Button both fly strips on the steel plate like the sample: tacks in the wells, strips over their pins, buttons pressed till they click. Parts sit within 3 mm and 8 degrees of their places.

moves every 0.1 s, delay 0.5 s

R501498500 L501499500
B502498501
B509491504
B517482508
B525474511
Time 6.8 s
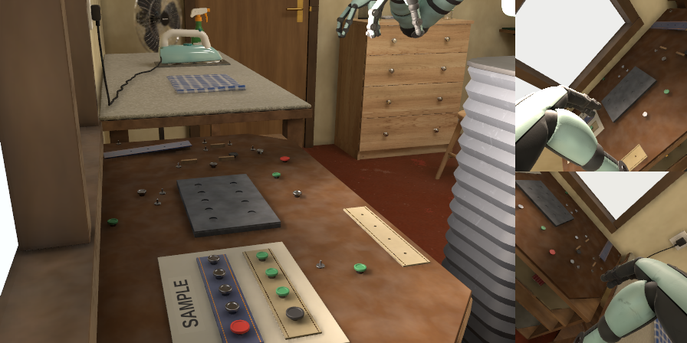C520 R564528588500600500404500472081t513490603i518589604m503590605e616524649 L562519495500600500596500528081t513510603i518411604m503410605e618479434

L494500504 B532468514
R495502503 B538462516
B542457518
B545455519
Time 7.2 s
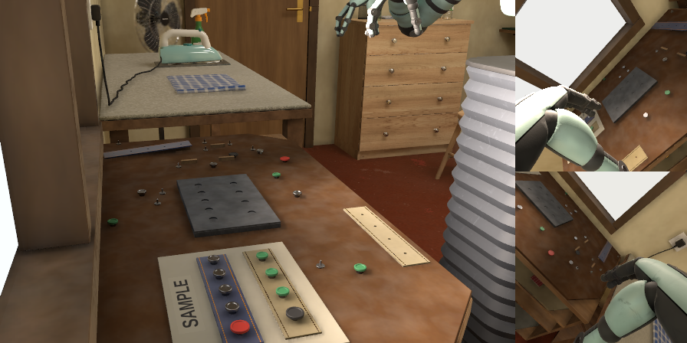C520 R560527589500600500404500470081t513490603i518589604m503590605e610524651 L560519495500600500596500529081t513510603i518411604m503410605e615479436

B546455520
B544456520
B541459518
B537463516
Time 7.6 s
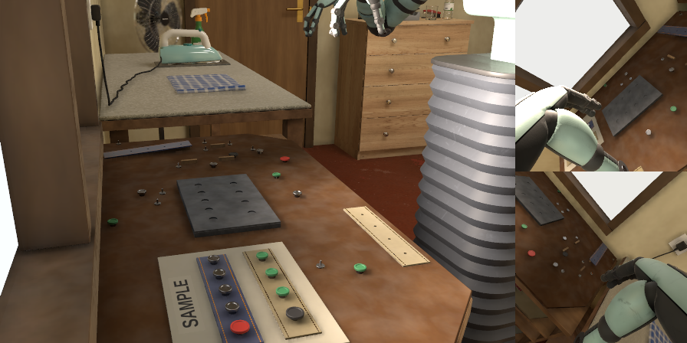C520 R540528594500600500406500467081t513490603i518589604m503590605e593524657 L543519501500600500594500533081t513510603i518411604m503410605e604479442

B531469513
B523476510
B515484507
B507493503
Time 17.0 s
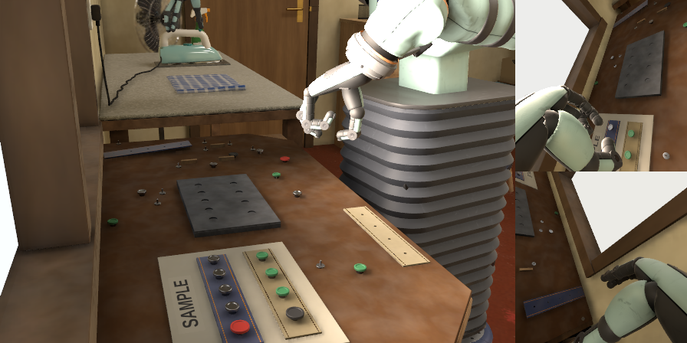C520 R454525584501600500436501423081t513490603i518589604m503590605e506479666 L523550418500600500589500454011t515477590i515444592m505463563e606512440

R501518500e496523500 L501518500e500522496
R501520501e496524500 L501519501e499523496
R501518501e495524500 L501518501e499522496
R501517501e496522500 L501517501e499521496
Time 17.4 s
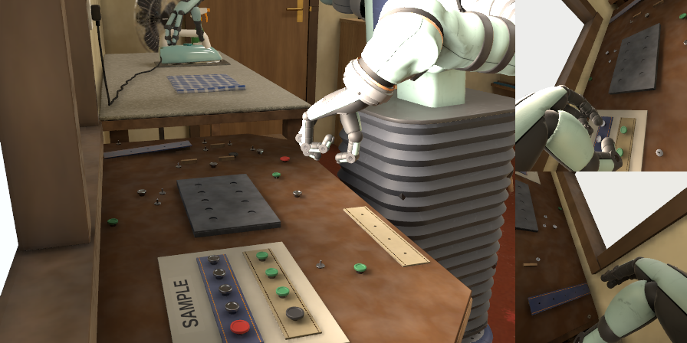C520 R454533584501600500436501423081t513490603i518589604m503590605e505488666 L523559418501600500589499454011t515477590i515444592m505463563e606520439

R501518501e496522500 L501518501e500521496
R501519501e496523500 L501519500e500521496
R501517501e496523500 L501517501e499520496
R502516501e496521500 L501515501e500519496
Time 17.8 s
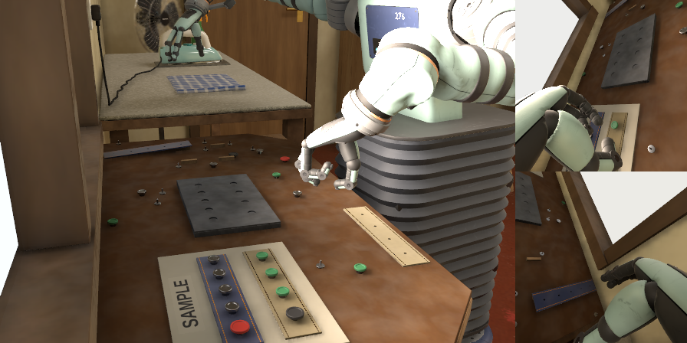C520 R454543584501600500436501423081t513490603i518589604m503590605e504500667 L523569418501600500589499454011t515477590i515444592m505463563e607532436

R502516501e496521500 L501515501e500520496
R501517501e496522499 L501516501e500520496
R501515501e496522500 L501514501500500501500e500518495
R502510501500500501500e497521500 L502510500e501516495
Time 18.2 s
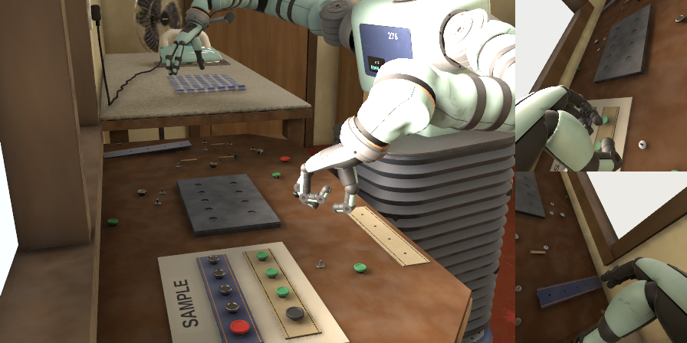C520 R454551584501600500436501423081t513490603i518589604m503590605e503507668 L523577418501600500589499454011t515477590i515444592m505463563e608539435

R502504501e498515500 L502504501e500511497
Re498507500 L502499501
R502498502
R502500502
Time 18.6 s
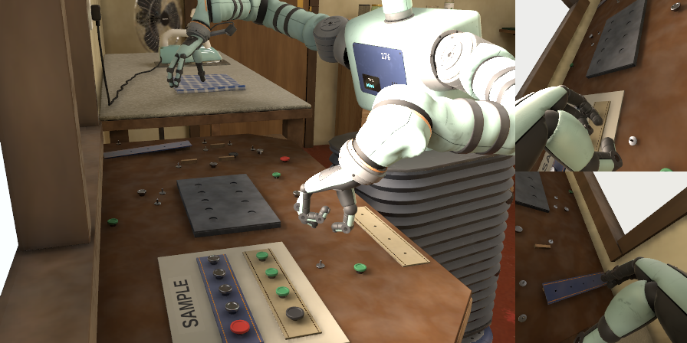C520 R454559584501600500436501423081t513490603i518589604m503590605e502518668 L523585418501600500589500454011t515477590i515444592m505463563e610549432

hold
hold
L499507501
L499512501
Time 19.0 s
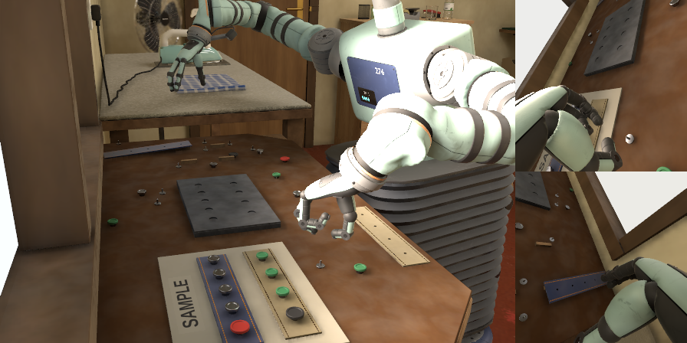C520 R454560584500600500436500423081t513490603i518589604m503590605e503522669 L523585418500600500589500454011t515477590i515444592m505463563e610551431

L499513501500500501500
L499512501
L500508502
hold
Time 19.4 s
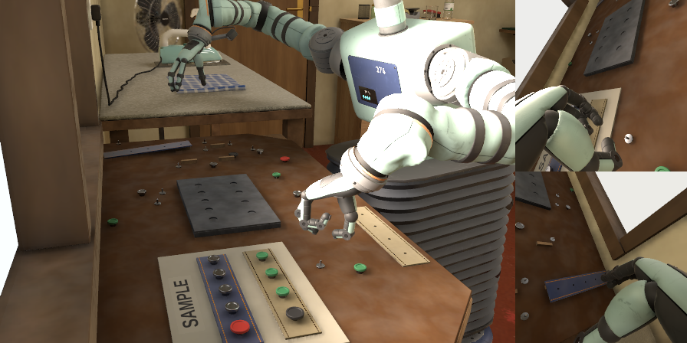C520 R454560585500600500436500423081t513490603i518589604m503590605e502522669 L523586418500600500589500454011t515477590i515444592m505463563e610551432

hold
hold
L501505501
L501512502
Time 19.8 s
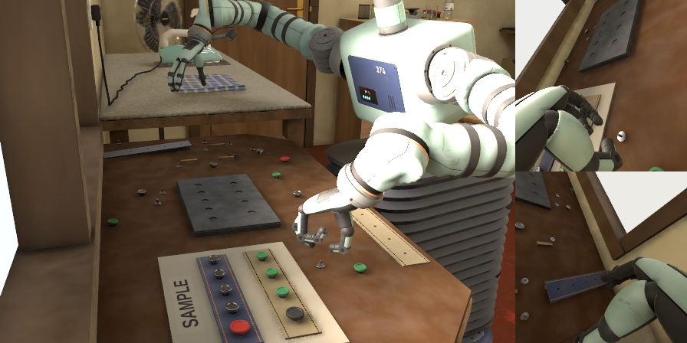C520 R455560585500600500436500423081t513490603i518589604m503590605e503522669 L523592418499600500589501454011t515477590i515444592m505463563e610554432

L501512503499500499500
L501509503
L501506503
L502504502
L502503501
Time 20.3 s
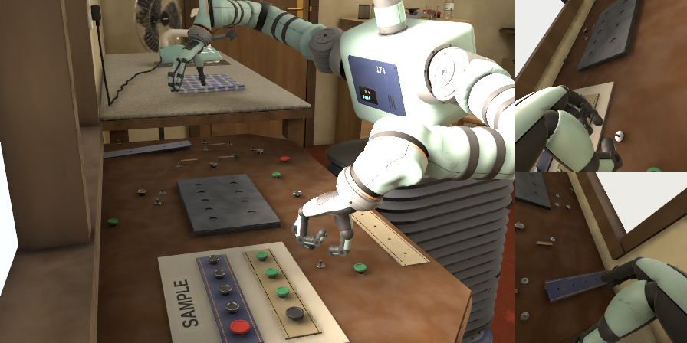C520 R455561585500600500436500423081t513490603i518589604m503590605e502522669 L523594418499600500589501454011t515477590i515444592m505463563e610556432

hold
hold
hold
L500499501t500495500i500505500
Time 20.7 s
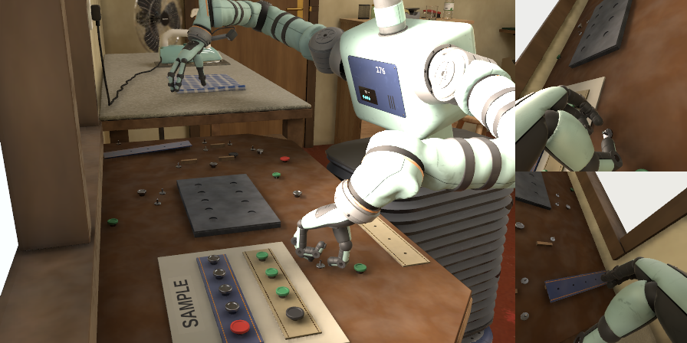C520 R455561585500600500436500423081t513490603i518589604m503590605e502522669 L523598419500600500589499454011t515477590i515444592m505463563e610557433

hold
Li500505500
Li501505500
Lt500499500i501505500
Lt500499500i501505500
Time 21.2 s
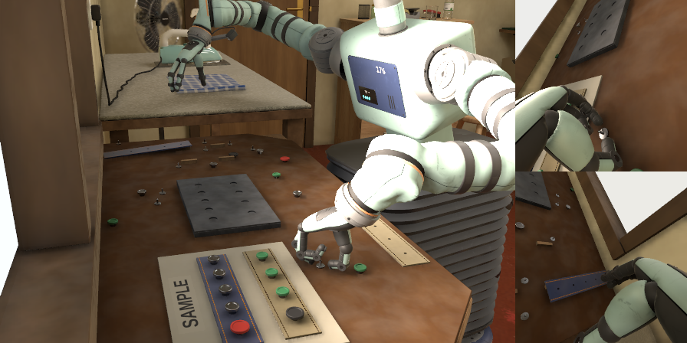C520 R455561585500600500436500423081t513490603i518589604m503590605e502522669 L523599419500600499589499454009t515476590i515445592m505463563e610558433

Lt500501499i500501499
L501500500t500498498i500502498m500500498
Li500502498m500500497
Lt501496499i501504499
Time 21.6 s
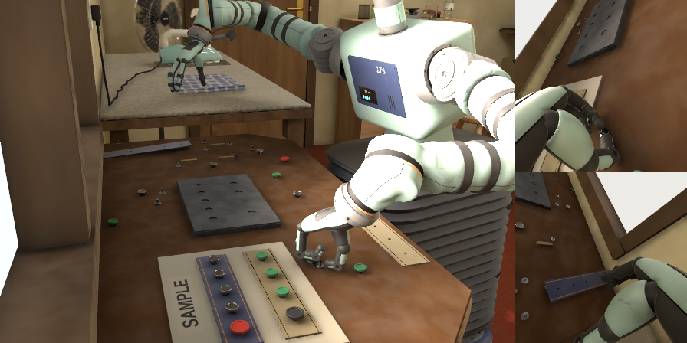C520 R455561585500600500436500423081t513490603i518589604m503590605e502522669 L523599419500600499589499454003t515472590i515451592m506463563e610558433

Lm500500497
Lm500500497
Lt500496498
Lm500500497
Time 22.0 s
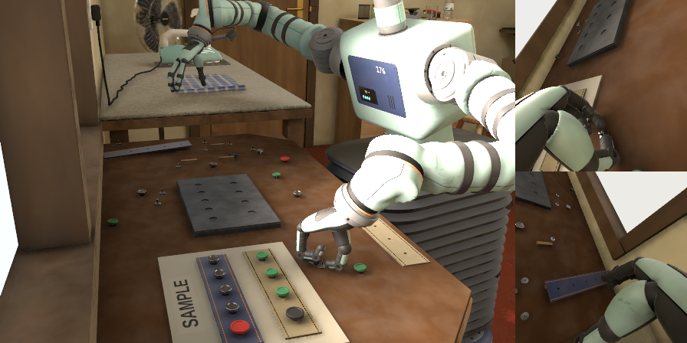C520 R455561585500600500436500423081t513490603i518589604m503590605e502522669 L523599419500600499589499454003t514473590i515452591m506463562e610558433

hold
hold
L501497501m500499498
L501493501
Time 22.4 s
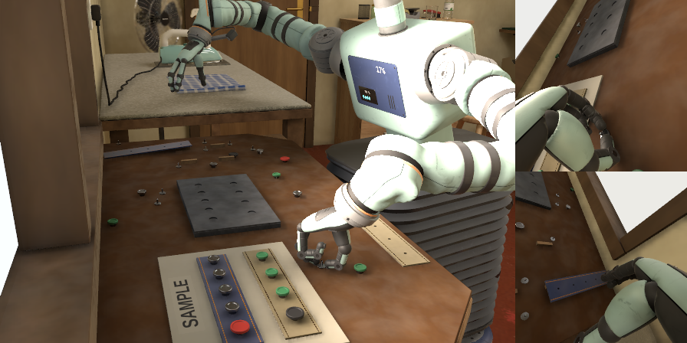C520 R455561585500600500436500423081t513490603i518589604m503590605e502522669 L523599419500600499589499454003t515473590i516452592m506463558e610558433

L501487501
L501482501
L496480504
L488481511
L479485518
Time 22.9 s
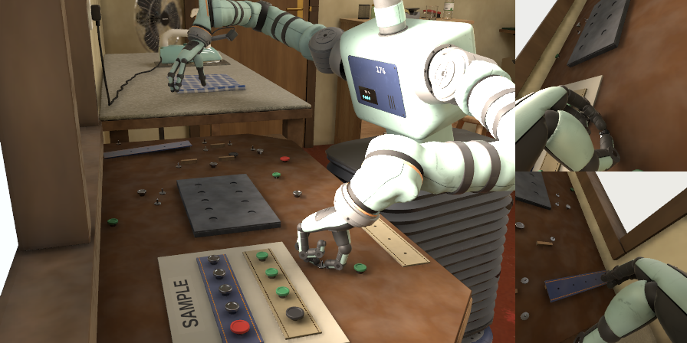C520 R455561585500600500436500423081t513490603i518589604m503590605e502522669 L523599419501600500589499454003t515473590i516452592m506463555e610558433

L472488524
L467491528
L465495530
L465498530
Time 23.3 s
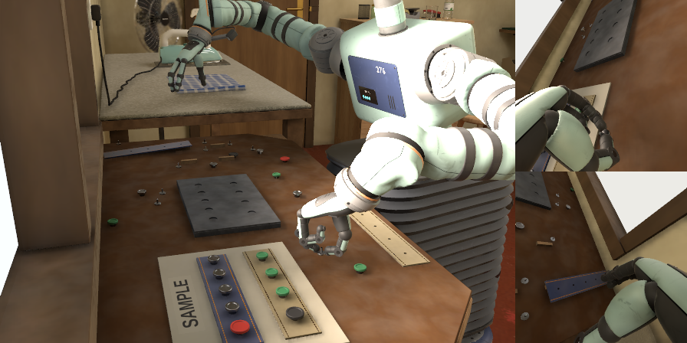C520 R455561585500600500436500423081t513490603i518589604m503590605e502522669 L521592421500600499589499454003t515473590i516452592m506462554e608554432

L466498530
L466498530
L465498530
L468500527
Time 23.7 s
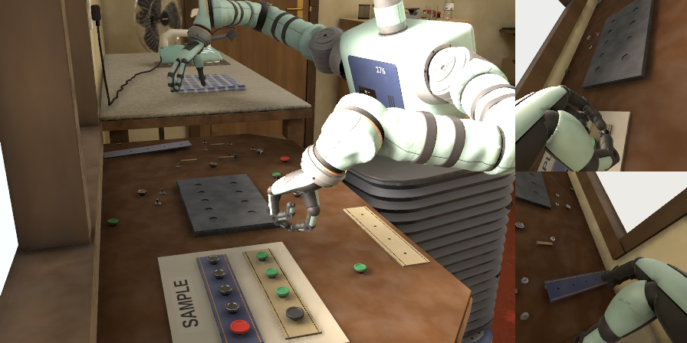C520 R454561585500600500436500423081t513490603i518589604m503590605e502522669 L510588429501600499589499454003t515473590i516452592m506462554e600555432

L473502523
L479504519
L486503513
L493502507t501496499
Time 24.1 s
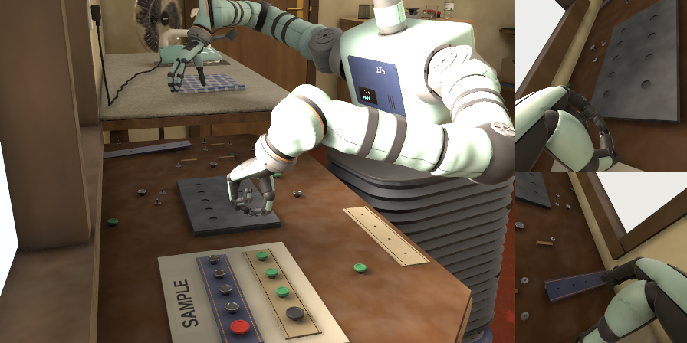C520 R454561585500600500436500423081t513490603i518589604m503590605e502522669 L494588442501600499589499454003t515473590i516452592m506462554e585558434

L498500503
hold
hold
hold
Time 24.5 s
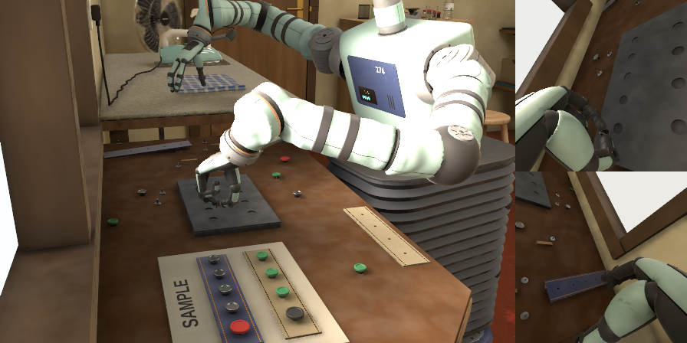C520 R454561585500600500436500423081t513490603i518589604m503590605e503522669 L481589453501600499589499454003t515473590i516452592m506462554e572560438

Lt501495498i500505498
hold
L501499499
Li501504498
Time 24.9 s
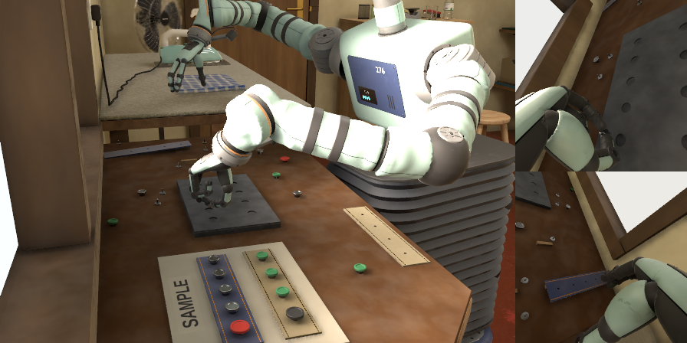C520 R454561585500600500436500423081t513490603i518589604m503590605e503521669 L479590454501600499589499454003t515473591i516452592m506462554e570561440

Lt500497499i500503498m500501501
Lm500501502
hold
L502499500m500500502
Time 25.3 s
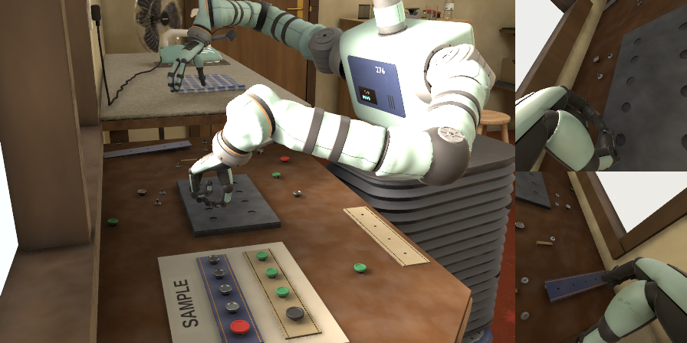C520 R454561585500600500436500423081t513490603i518589604m503590605e503522669 L479590454500600499589499454003t516473591i515453592m506462554e570561439

L502504500
L501509500500501501500
L501509500
L501507500
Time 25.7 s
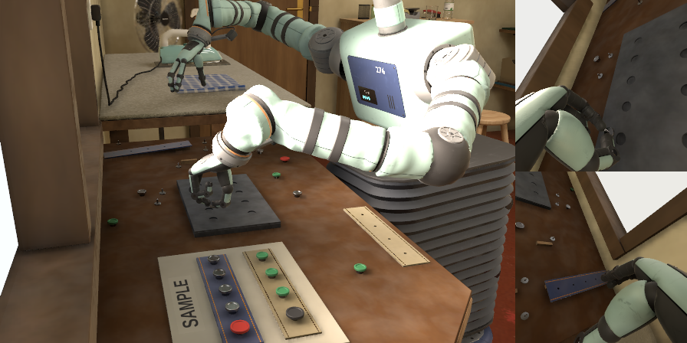C520 R454561585500600500436500423081t513490603i518589604m503590605e503522669 L479590454500600499589499454002t515473591i515453592m506463555e570561440

L501505500
L501502500
hold
hold
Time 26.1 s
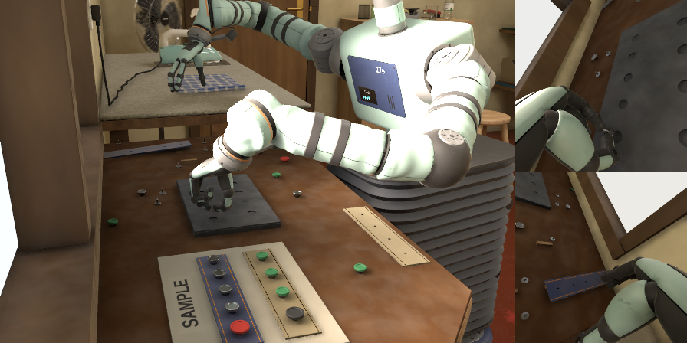C520 R454561585500600500436500423081t513490603i518589604m503590605e503522669 L479593454500600499589500454002t515473591i515453592m506463557e570563440

Lt500498499i500502499
Lt500499500i500501500
Lt500501500i500499500
Lt500502500i500498500
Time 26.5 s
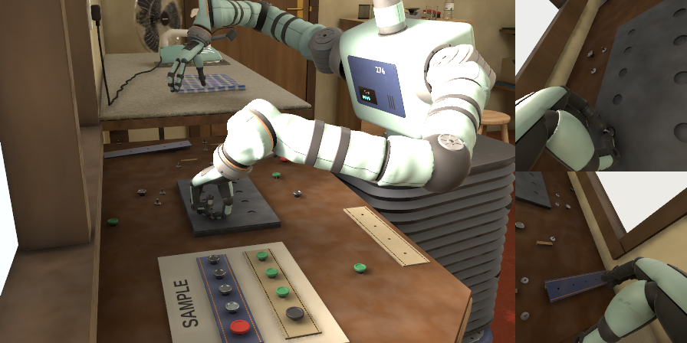C520 R454561585500600500436500423081t513490603i518589604m503590605e503522669 L479595454500600499589500453002t515473591i515453592m506463557e571564440

Lt500503500i500497500
Lt499506500i499492500m500500502
Lt499503500m500500504
Li499495499m500500504
L501498500m500500503
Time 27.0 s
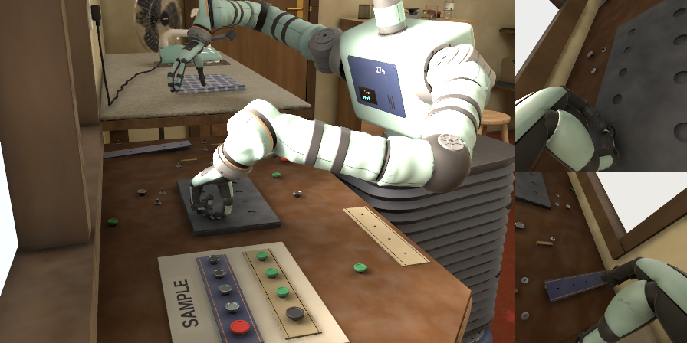C520 R454561585500600500436500423081t513490603i518589604m503590605e503522669 L479595454500600499589500454002t515473591i515453592m506463557e571564440

L501494500
L501491500m500500501
L501491501
L500492502
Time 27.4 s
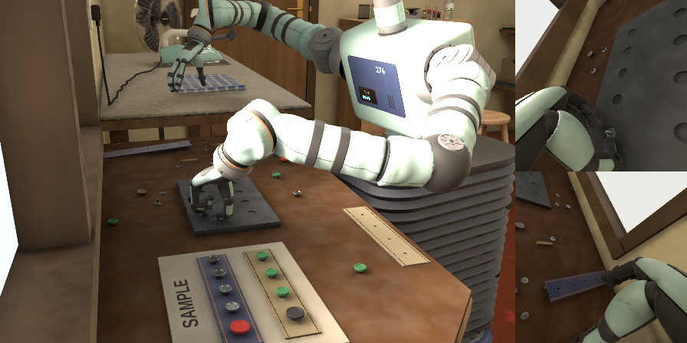C520 R454561585500600500436500423081t513490603i518589604m503590605e503522669 L479595454500600499589500454011t515477591i515445592m506463559e571564440

L493489507
L484486514
L475488522
L469492526
